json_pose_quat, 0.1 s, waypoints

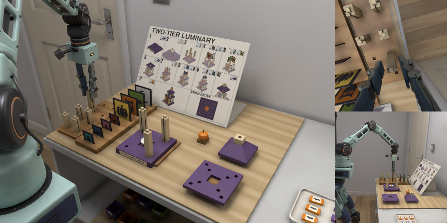R 514 323 910, 0 0 -100, -1 100 0, 34. Base. Camera -156 -507 1447, 69 50 -53, 57 -82 -3
{"arm": {"position": [0.514, 0.323, 0.910], "rotation": [0.001, 0.003, -1.000, -0.001], "gripper": 0.034}, "base": [0.000, 0.000, 0.000]}

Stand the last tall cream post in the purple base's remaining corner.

{"arm": {"position": [0.514, 0.323, 0.911], "rotation": [0.001, 0.008, -1.000, -0.002], "gripper": 0.008}}
